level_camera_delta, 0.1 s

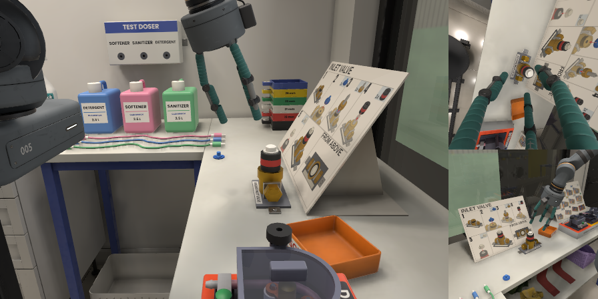R 35 119 607, 31 93 18, 43 -31 85, 72. Camera 311, -1 32 95, 100 2 0

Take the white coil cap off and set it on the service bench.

R523513492519538500500
